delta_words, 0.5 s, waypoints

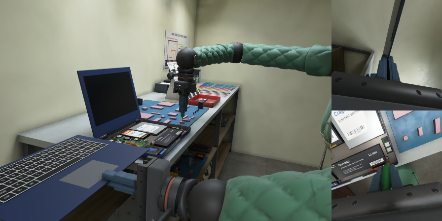R 87 236 1030, 0 100 0, 51 0 86, 17. L -98 254 456, -93 0 37, 0 -100 0, 3. Base. Camera 343, 1 23 97, 100 -6 0

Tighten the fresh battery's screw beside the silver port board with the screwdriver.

R right 1 down 2 cw 63 close 17 L up 1 tipleft 1 close 3 B500500500
